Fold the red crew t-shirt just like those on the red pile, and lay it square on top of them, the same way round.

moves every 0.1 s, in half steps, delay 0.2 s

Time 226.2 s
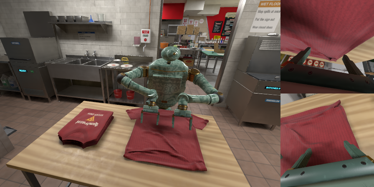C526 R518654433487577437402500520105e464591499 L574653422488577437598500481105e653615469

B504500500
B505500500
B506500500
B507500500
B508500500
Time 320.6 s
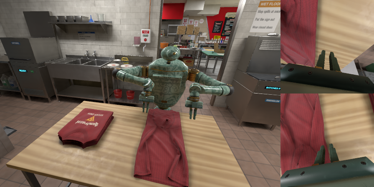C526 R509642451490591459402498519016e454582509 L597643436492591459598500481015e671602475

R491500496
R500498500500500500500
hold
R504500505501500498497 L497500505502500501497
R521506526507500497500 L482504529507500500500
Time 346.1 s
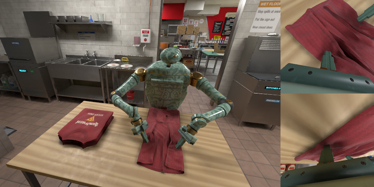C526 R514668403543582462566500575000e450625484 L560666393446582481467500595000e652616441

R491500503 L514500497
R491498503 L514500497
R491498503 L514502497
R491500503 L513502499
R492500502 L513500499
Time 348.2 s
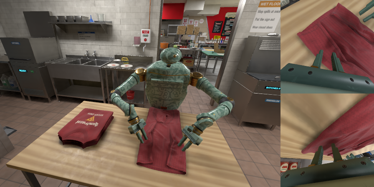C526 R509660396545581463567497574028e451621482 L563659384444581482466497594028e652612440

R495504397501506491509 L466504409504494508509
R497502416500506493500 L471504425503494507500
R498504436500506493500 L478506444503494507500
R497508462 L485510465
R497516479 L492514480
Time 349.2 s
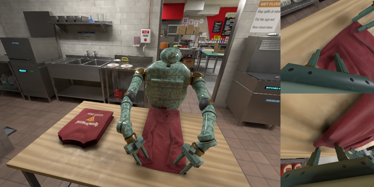C526 R508666367551577461570489570046e482613460 L552665358439577483461490592046e614613434

R498508499
hold
hold
R500506500 L502510501
R500506500502502501492 L502508501503500499492
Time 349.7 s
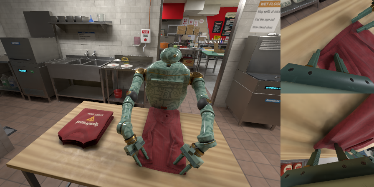C526 R508667367551577461570490571046e486613459 L552665357439577482461491592045e611612434

L502506501
L501506503503500499503
R501504503501500498503
hold
hold
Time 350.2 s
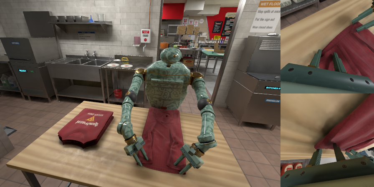C526 R508668366550577460571490570039e485614459 L552665357439577482461490592037e612613434

R499504502502500501500
R499504502502500501490 L501506503501500498490
R499504502502500501490 L501506503501500498490
R499504502502500501493
R501504503502500501504 L499506504503500499504
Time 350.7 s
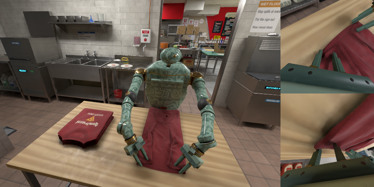C526 R508668367550577460571490570031e484614460 L552665357439577482461490592031e612613434

hold
hold
L502506501
R501504503501500498491 L502506501500500500492
R501504503501500498490
R502504501500500500505
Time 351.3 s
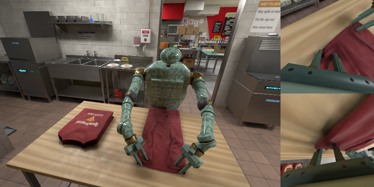C526 R508668367550577461571490570035e484614460 L552665357439577483461490592034e611612434

R499504502502500501504 L501506506503500499503
R499504502
hold
R499504502500500500497 L502506501
hold
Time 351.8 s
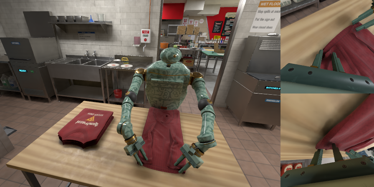C526 R508668367550577461571490570031e485614460 L552665358438577482461490592029e613613434

hold
hold
R502504501502500501492 L502506501501500498490
L501506503501500498490
R499504502502500501503 L501506503501500498490
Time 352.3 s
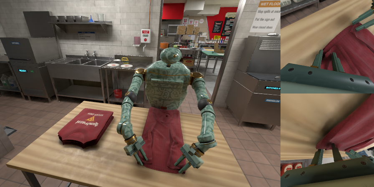C526 R508668367550577460571490570028e484614460 L552665357438577483461490592029e612613434

hold
hold
R500502500500500500500
L501504503500500500504
hold
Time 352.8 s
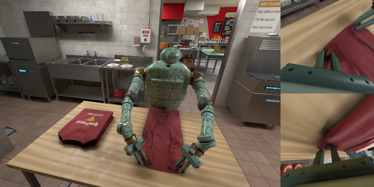C526 R508668367550577461571490570021e484614460 L552665357439577483461490591019e612613434

hold
hold
R501504503500500500490 L502504501501500498497
R501504503500500500490
R499502502502500501504 L501504503
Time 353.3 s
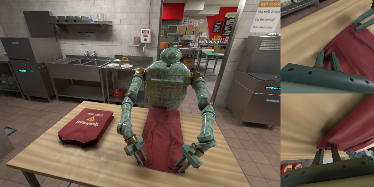C526 R508668367550577461571490570024e484614460 L552665358438577482461490592023e613613434

hold
hold
R499502502500500500500
R499504502500500500491 L501504503501500498493
R499504502500500500491
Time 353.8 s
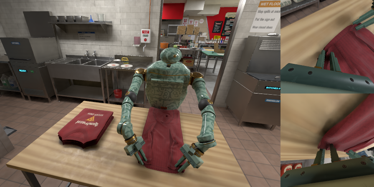C526 R508668367550577461571489570018e484614460 L552665358439577482461490592016e613613434

hold
R499504502500500500503 L502504501
R499504502502500501497 L502504501502500501497
R499504502502500501494
R499504502502500501503 L502504501500500500503
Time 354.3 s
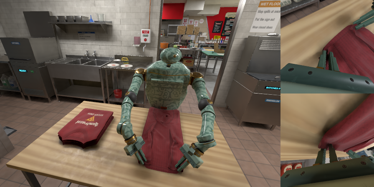C526 R508668367551577461570489570012e484614460 L552665358439577482461490592010e613613434

hold
R501504503499500502495 L502504501501500498495
hold
R499504502
hold
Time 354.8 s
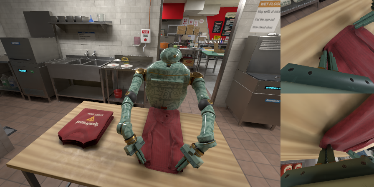C526 R508668367550577461570490570003e484614460 L552665358438577483461489592003e613613434

hold
L502504501
hold
hold
R499492502497500501500 L503494502496500499500
R501480506494500501500 L504482505490500500500
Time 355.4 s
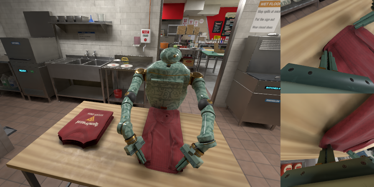C526 R508668367550577461570490570003e483614460 L552665358438577483461489592003e613613434

R502468508489500502500 L504468508489500502500
R502460511486500503500 L503458509488500504500e562492498
R501456513486500503500 L503456509486500503500
R501458513486500503500 L503458509486502503500
R502462508487500501500 L503464509488502504500
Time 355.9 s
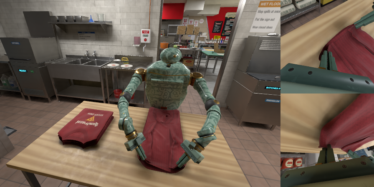C526 R508661368549575455571497571003e473617465 L553659359438575476461497592003e625614434

R503470507490500500500 L502470508491500503500
R502482504 L501484506494500501500
R501494503 L502494501
hold
hold
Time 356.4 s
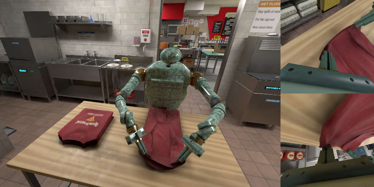C526 R508654370547571449571504571003e466618469 L553652361437571470461504592003e634612434

hold
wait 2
R502484508494500501500 L502484508494500501500
R503468517489500502500 L503470517489500502500
R505454525483500503500 L506454523483500503500
R507446529481500504500 L505446528481500504500
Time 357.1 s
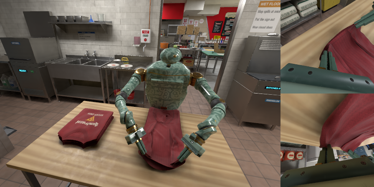C526 R508653370547571448571505571003e465618469 L553651361436571470461505592003e635612434

R506440533479500503500 L506438531479500505500
R506436533479500503500 L506436533479500505500
R506438533481498504500 L506438533479502505500
R509442530481498504500 L506442531481502504500
R505452525483500503500 L505452525483500503500
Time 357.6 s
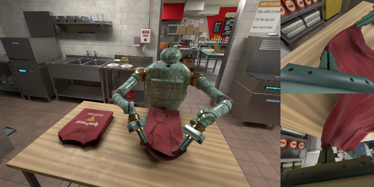C526 R510639378545563436571519568003e454618477 L555638369434563458460519590003e648608437

R504462519486500503500 L504462519486500503500e522486507
R502478511 L502478511
R502490504497500501500 L501492503497500501500
hold
hold
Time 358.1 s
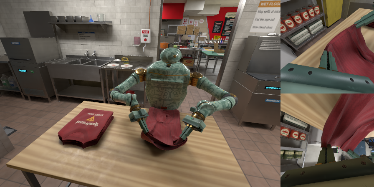C526 R511628383544555429570529566003e449617481 L556627374433555451460529587003e655605439

L501498503
hold
R499500502 B496500500
B488500500
B479500500
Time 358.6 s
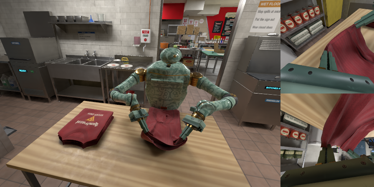C526 R511628383544555429570529565003e450617481 L556627374433555451460529587003e655605439

B469500501
B461500501
B453500501
B446500500
B440500501
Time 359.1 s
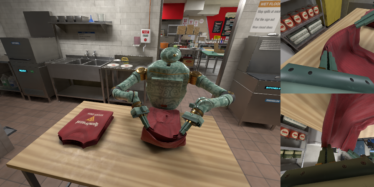C526 R514628395544555429570529566003e452617493 L559627386433555451460529587003e658605451

B435500501
B430500501
B428500501
B427500501
B428500501
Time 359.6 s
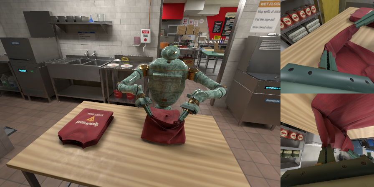C526 R520629426544555429569529566003e458617524 L566627417433555450460529587003e664605483

B428500501
B431500501
B435500501
B439500501
B445500501
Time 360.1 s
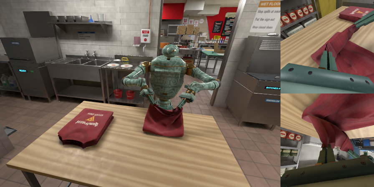C526 R528628463544555429569529566003e466617560 L573627454433555450460529587003e672605520

B453500501
B461500501
B470500500
B478500500
B487500500
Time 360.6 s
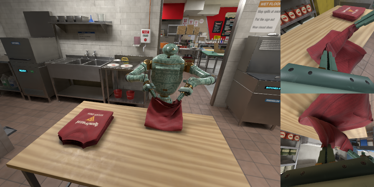C526 R534628489545555429569529566003e471617586 L579627481433555450459530586003e677605547

hold
hold
hold
hold
hold
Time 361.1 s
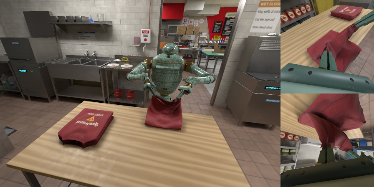C526 R535628495545555429569529566003e472617592 L580627487433555450459529586003e678605553

hold
hold
hold
hold
hold
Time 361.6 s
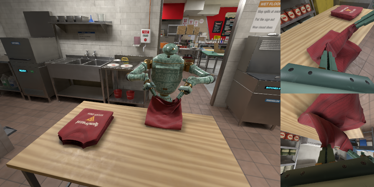C526 R535628495545555429569529566003e472617592 L580627487433555450459529586003e678605553

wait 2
R501506506495498504500 L501506506494504498500
R500514510490494508500 L502514508488506497500
R501522513487492513500 L502522511483508493500
R501524516484490513500 L504526512481510492500
R501528516480488515500 L504530515477514491500
R500532517479488517500 L503532517474514492500
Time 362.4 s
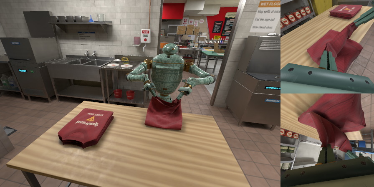C526 R535631496544553428565537567003e471619594 L580630488433553448463536586003e680607554

R502534518478488519500 L503536517472516491500
R502536518476486520500 L505538518471516490500
R500538517475486522500 L505540518469516489500
R501540520474486521500 L505540518469516489500
R501542520476486520500 L505542518472516488500
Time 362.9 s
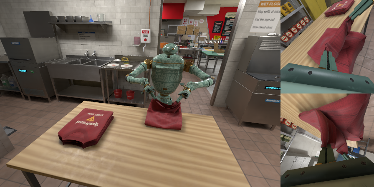C526 R535640500545546423550558564003e469625600 L581639491430546446478558578003e683614558

R502540518479486520500e493512522 L505542518473514486500
R503538517481488521500e495510518 L505540518475512488500
R501538516482490519500 L506536516476510489500
R501536516483490518500 L504536515478510490500
R500534514483492518500e505528521 L503534514478510490500
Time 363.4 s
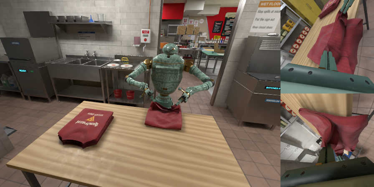C526 R536650505546539421529578556003e467629607 L583650496427540444494578563003e686621562

R499530512484492516500e510532521 L504530512480510491500
R500526510488492514500e511532520 L505526511484508492500
R500522510489494512500 L503522509486506493500
R500520507490496510500 L502518508489506495500
R499510504 L501510506
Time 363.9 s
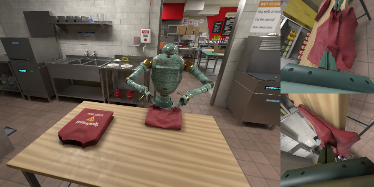C526 R536659508548536420512588546003e469636612 L584658499426536443506588547003e687627566

hold
L500500500498500499500
L500500500
hold
hold
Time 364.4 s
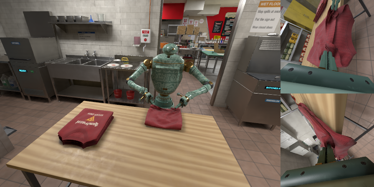C526 R536662509547534419507590543003e469638613 L584661500425534443509590542003e687629567

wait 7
R500504510 L505502511
R499506519e501514520 L509506518
R497506522e503516524 L511508520
R498504518500500500510e503514521 L508506513500500500510
R499504509500500500505e504510512 L504504508500500500505
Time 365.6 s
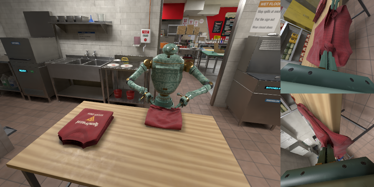C526 R536663512548535419507590543003e469639615 L585662502425534443509590542003e688630569

Re504508508 L502500504
R499500502498500499497 L501498503500500500497
hold
R500500500500500500504 L499500502500500500504
R500498500500500500512 L500500500500500500512
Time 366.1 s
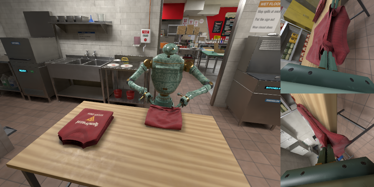C526 R535664513548534419508590542004e470642619 L586662503425534443509590542004e689630571

R502498501
hold
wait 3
R495496511 L509494508
R490490522 L518490517
R485486533e486500531 L525486524
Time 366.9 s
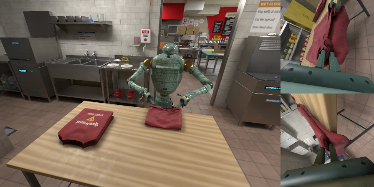C526 R536663513548534419508590542016e470642619 L586663503425535443509590542016e689630571

R480482537e482498536 L530482528
R480484540 L534482528
R480482537 L534482528
R485486533 L526484525
R488488525 L520488521
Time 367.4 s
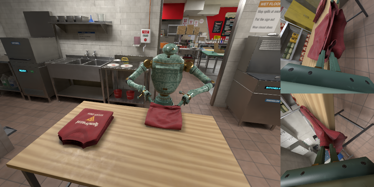C526 R531660521548534419508590542016e466641627 L593659509425535443510590542016e696627575

R493494514 L511494512
hold
hold
hold
hold
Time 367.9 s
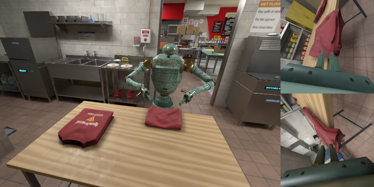C526 R529658527548534419508590542016e463639632 L597657513425535443509590542016e701625579

R501498503
hold
hold
hold
hold
